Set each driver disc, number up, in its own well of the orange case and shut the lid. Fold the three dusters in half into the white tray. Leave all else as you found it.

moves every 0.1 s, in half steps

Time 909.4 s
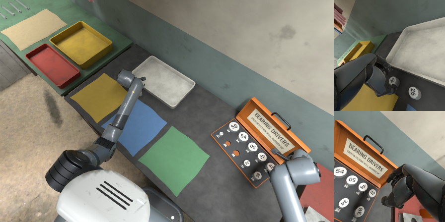C562 R621695294500600500583500556043t516517623i526576625m506576624r487540567e587657190 L446735421501600500528500404039t517481624i526425625m506426625r487460567e428708314

R521454508 L500528500
R517462507 L500522500
R512474504 L500514500
R506484505 L498510499
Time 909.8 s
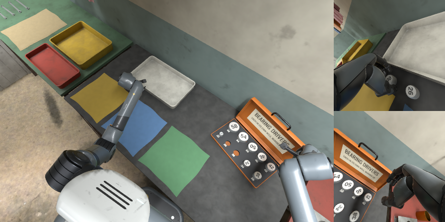C562 R625688296500600500583500556043t516517623i526576625m506576624r487540567e588655193 L446740421500600500528500404039t517481624i526425625m506426625r487460567e428708313

hold
R500498500 L500502500500498500500
L500500500t500499500i500501500m500501500
Lt500493500i499507500m500507500
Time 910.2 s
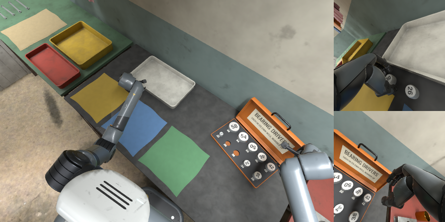C562 R625687296500600500583500556043t516517623i526576625m506576624r487540567e589655193 L446740421500600500529500404039t517481624i526426625m506426625r487460567e428708313

Lt500488500i499512500m500512500
Lt500488500i499511500m500511500
Lt500498499i500501499m500501499r500500499
Lt501493498i500500499m500502498r500500497
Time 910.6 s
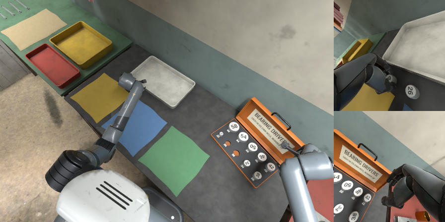C562 R625687296500600500583499556043t516517623i526576625m506576624r487540567e589655193 L446740421500600500529500404025t517475624i525435624m506433625r487460567e428708313

Lt501486495i500503498m500505496
Lt501484496i500505499m500508497r500500497
Lt501484496i499508499m500510497r500500497
Lt501489498i500506499m500509498r500500497
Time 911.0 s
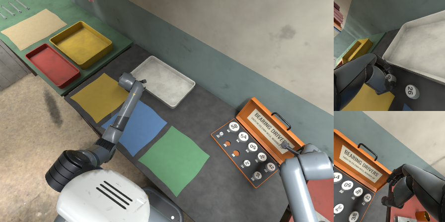C562 R625687296500600500583499556043t516517623i526576625m506576624r487540567e589655193 L446740421500600500529500404021t517472623i525435624m506432624r487460563e428708313

Lt500491498i500505499m500508498r500500497
Li500504499r500500497
Li500503499
Lr500499497
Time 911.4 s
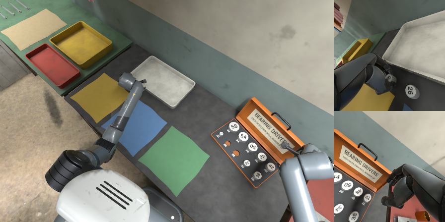C562 R625687296500600500583499556043t516517623i526576625m506576624r487540567e589655193 L446740421500600500529500404022t517473623i525435624m506433625r487460559e428708313

L500494500
L500486500
L500470500r500499499
L501454498
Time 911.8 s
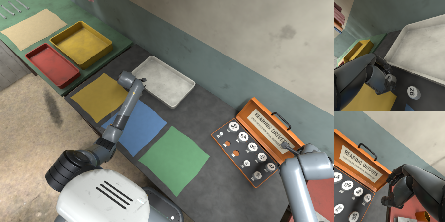C562 R625687296500600500583499556043t516517623i526576625m506576624r487540567e589655193 L446736421500600500529500404022t517473623i525435624m506433625r487458557e428708313

L511446491500504500500
L527446480499508502500
L546462467499512502500
L564484455500518500500t501488497i500504499m500508497r500499499
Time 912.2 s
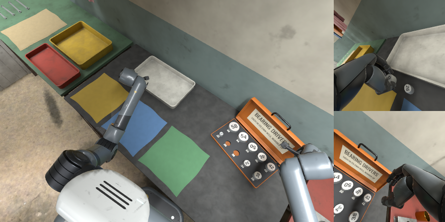C562 R625687296500600500583499556043t516517623i526576625m506576624r487540567e589655193 L453726415500600500522500402022t517472623i525435624m506433625r487458557e430708313

L572498448500522500500t501486496i500505498
L572500448500522500500t500488497i500504499e488512479
L573502447500522500500t500490497m500507497e479508485
R500498500 L573502447497522500500t500489497m500508497e496508482
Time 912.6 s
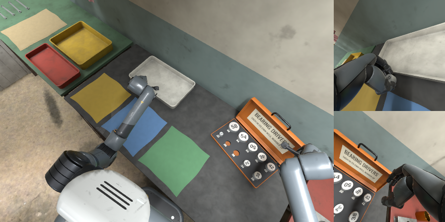C562 R625687296500600500583500556043t516517623i526576625m506576624r487540567e589655193 L469726404500600501505501400022t517472623i525436624m506433624r486457556e429711308

L576500446498522499500t501487497i500505499m500509497e499506487
L576500446500522500500t501486496e489504492
L573500447500522500500e496504492
L573500447498522499500t501489497i500504499m500508497e510504490
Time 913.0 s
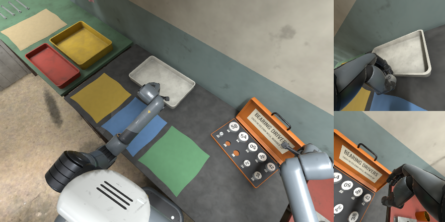C562 R625687296500600500583500556043t516517623i526576625m506576624r487540567e589655193 L486726392500600501489501401021t517472623i525436624m506433625r486457556e428712305

L573502447498522499500t501488497e510502493
L576500446498522499500t500490498m500507498e502498504
L573500447500522500500e501496508
L572500448500522500500t501488497m500508497e512498504
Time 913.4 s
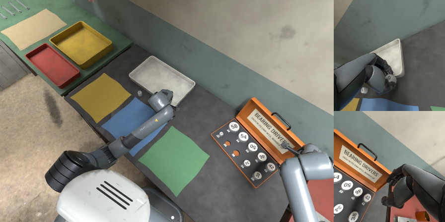C562 R625687296500600500583499556043t516517623i526576625m506576624r487540567e589655193 L502727380499600501472500404022t516473623i525436624m506433625r486457556e429712305

L575500448498522499500t501489497e523500499
L575500448498522499500t501490497i500503499m500507497e513494512
L574500445500522500500e510490520
L573500447500522500500t501488497i500504499m500508498e521492512
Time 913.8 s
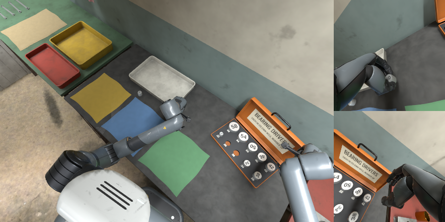C562 R625687296500600500583499556043t516517623i526576625m506576624r487540567e589655193 L518727368499600500457500410022t517473623i525436624m506433624r486457556e433711307

L573500447498522499500t500489498m500507498e526492512
L573498447498522499500e520486524
L574500445500522500500t500490498e525486523
L573500447500522500500t501488497m500508497e527482527
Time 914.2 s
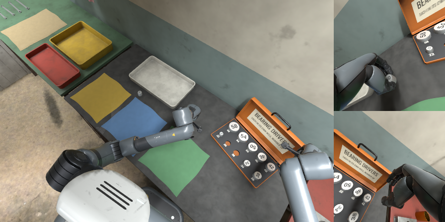C562 R625687296500600500583499556043t516517623i526576625m506576624r487540567e589655193 L535727356499600500442500418022t516473623i525436624m506433625r486457556e438708311

L576500446498522499500t501490497i500503499m500507497e531480525
L575500448498522499500t501488497i500504499m500508497e536478521
L573498447500522500500t501486496i500505498m500509497e537474527
L573498447501522498500t501484496i500506498e536466536
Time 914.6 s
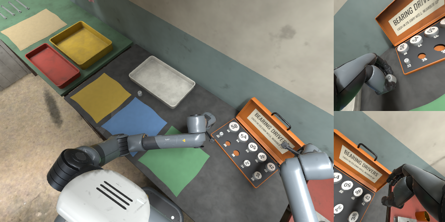C562 R625687296500600500583499556043t516517623i526576625m506576624r487540567e589655193 L551727344499600500429499429022t517473623i525436624m506433625r486457556e446703317

L573498447500522497500e540462534
L573498447498522499500e545454537
L574498445498522499500m500510496e551444539
L575498448498520499500e555442530
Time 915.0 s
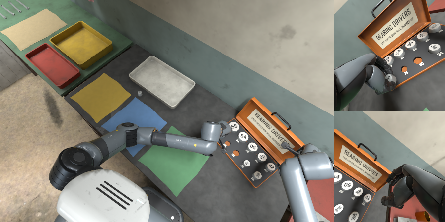C562 R625687296501600500583499556043t516517623i526576625m506576624r487540567e589655193 L567727333499600500419499442021t517472623i525436624m506433625r486457556e457693325

L575498448498520499500e558456505
L573498447500522497500e561470485
L570500447500522497500
L563502454500522500500
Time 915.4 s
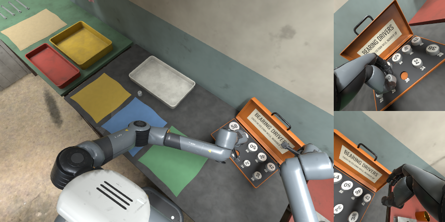C562 R625687296501600500583499556043t516517623i526576625m506576624r487540567e589655193 L583727321499600500410499455021t516472623i525436624m506433624r486457556e470685323

L547516465500516500500
L528534481
L513536492500502497500
L502526497
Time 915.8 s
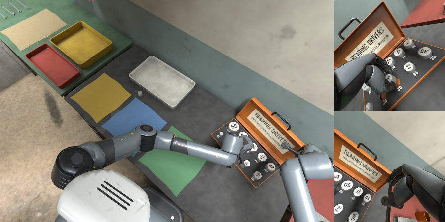C562 R625687296500600500583500556043t516517623i526576625m506576624r487540567e589655193 L589733317499600500408499460021t516472623i525436624m506433624r486457556e476684317

L497514500t501488497i500504499m500508497
Lt501490497i500503499m500507497
L500500500
hold
Lm500507498
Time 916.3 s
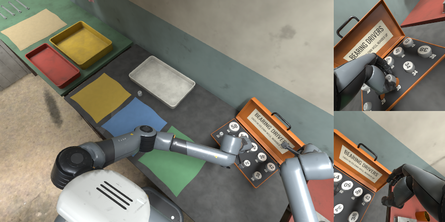C562 R625687296500600500583499556043t516517623i526576625m506576624r487540567e589655193 L588735317500600500408500460022t517473623i525436624m506433624r486457556e476684317

L500500497
L499500492
L499502492
L501504496
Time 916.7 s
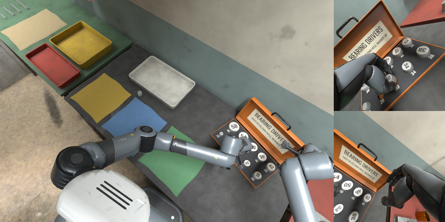C562 R625687296500600500583500556043t516517623i526576625m506576624r487540567e589655193 L588735316500600500408500460022t517473623i525436624m506433624r486457556e476685317

L500504500
L500504500
L498506499
L498506499
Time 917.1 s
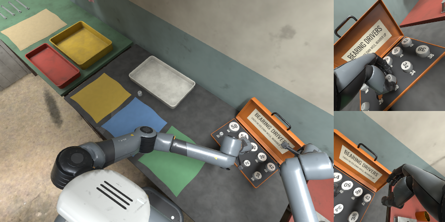C562 R625687296500600500583500556043t516517623i526576625m506576624r487540567e589655193 L588736316500600500408500460022t517473623i525436624m506433624r486457556e476685316

L500504500e499496504
L500504500e501492508
L499504502e501490508
L500506500e501490508
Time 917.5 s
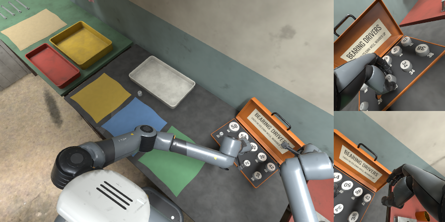C562 R625687296500600500583499556043t516517623i526576625m506576624r487540567e589655193 L588737316500600500408500460022t517473623i525436624m506433624r486457556e476684317

L500506500
L500500500t501488497m500508497
Lt501487497i500504499
hold
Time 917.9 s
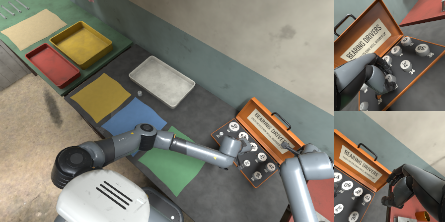C562 R625687296500600500583500556043t516517623i526576625m506576624r487540567e589655193 L588737316500600500408500460022t516473623i525436623m506433624r486457556e476683318

R500498500
hold
hold
Lt501490498i500502500m500507498
hold
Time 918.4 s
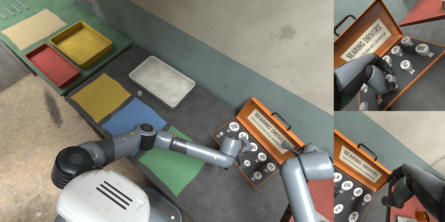C562 R625687296500600500583499556043t516517623i526576625m506576624r487540567e589655193 L588737316500600500408500460022t516473623i525436624m506433624r486457556e476683318

L497500500
Li500503499
L500502500
L500504500
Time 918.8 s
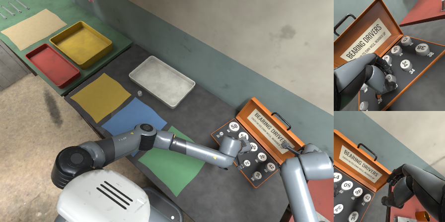C562 R625687296500600500583499556043t516517623i526576625m506576624r487540567e589655193 L588738316500600500408500460022t517473623i525436624m506433625r486457556e476683318

hold
L500502500
L500504500
hold
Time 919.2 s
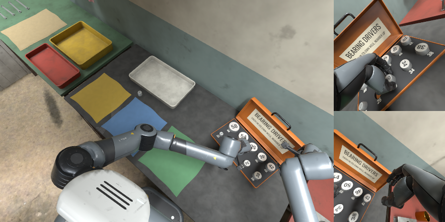C562 R625687296500600500583499556043t516517623i526576625m506576624r487540567e589655193 L588738316500600500408500460022t517473623i525436624m506433625r486457556e476683318

L500502500
L500502500
L500504500
L500504500
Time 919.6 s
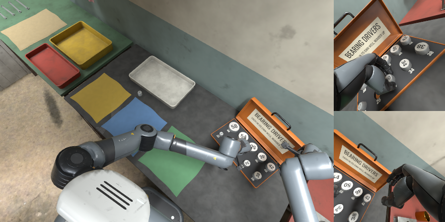C562 R625687296500600500583499556043t516517623i526576625m506576624r487540567e589655193 L588739316500600500408500460022t517473623i525436624m506433625r486457556e476684318

L500500500t501488497m500508497
Lt501487497i500504499
hold
hold
hold
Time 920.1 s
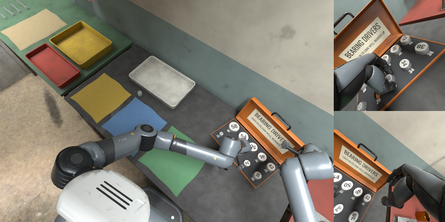C562 R625687296500600500583499556043t516517623i526576625m506576624r487540567e589655193 L588739316500600500408500460022t517473623i525436624m506433624r486457556e476684318

hold
Lt501488497
Lt500495499i500502500m500504499
Lt500501500i500499500m500499500
hold
Lt500502500i500498500m500498500
Lt500502500i500497500m500498500
Lt500504500i500496500m500496500
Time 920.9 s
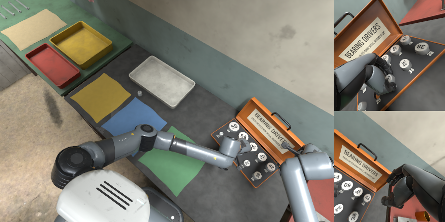C562 R625687296500600500583499556043t516517623i526576625m506576624r487540567e589655193 L588739316500600500408500460026t516475623i525434624m506431625r486457556e476684318

Lt500504500
Lt500504500
Lt500503500
hold
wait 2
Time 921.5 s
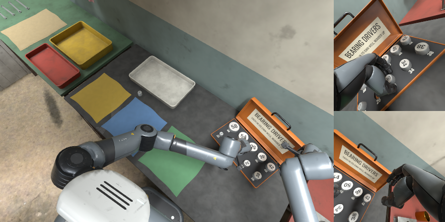C562 R625687296500600500583499556043t516517623i526576625m506576624r487540567e589655193 L588739316500600500408500460034t516479623i526431624m506427625r486457556e476684318

L497492500
L497482500
L500466500t500499500i500499500r500502504
L497452500i500498501r500503506
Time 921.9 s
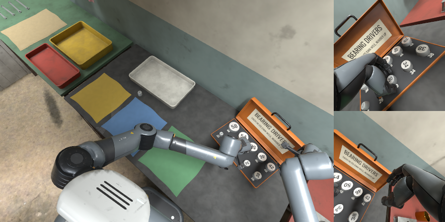C562 R625687296500600500583499556043t516517623i526576625m506576624r487540567e589655193 L588735316500600500408500460034t516480623i526431624m506427625r486457557e476683319

L481454513500494500500i500497501r500502507
L463464527500486500500r500501506
L444480541500480500500r500500505
L430494548500476500500
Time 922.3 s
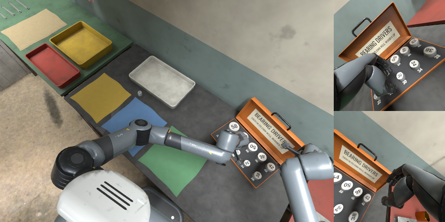C562 R625687296500600500583500556043t516517623i526576625m506576624r487540567e589655193 L581727322500600500412500452035t517479623i526428625m506427625r487460565e469684324

L424502554499476502500e438518532
L426502555499476502500e438514527
L427500553500474500500e440514521
L427500553502474501500
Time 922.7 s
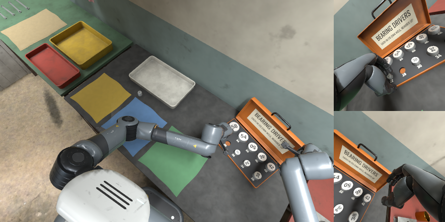C562 R625687296500600500583500556043t516517623i526576625m506576624r487540567e589655193 L565727333501600500423500436035t516479623i526428625m506427625r487460566e455688330

L427502553500474503500
L424502554499474502500
L425502552500476500500
L427500553500476500500e443504511
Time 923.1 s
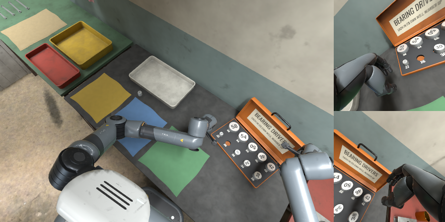C562 R625687296500600500583500556043t516517623i526576625m506576624r487540567e589655193 L548727345501600500436500423035t516479623i526428625m506427625r487460566e442691332

L427500553499474502500e446500510
L427500553499474502500
L427500553502474501500
L427500553502476501500t500501500i500499500
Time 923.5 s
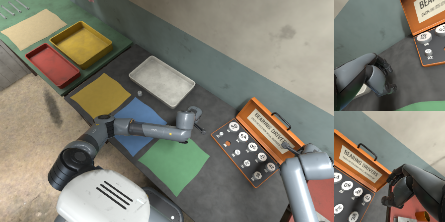C562 R625687296500600500583500556043t516517623i526576625m506576624r487540567e589655193 L532727357500600500452500412035t516479623i526428625m506427625r487460566e430691334

L425500552499476502500
L425500552500474500500e450494501
L427500553500474500500e452492502
L427500553500476500500e457492498
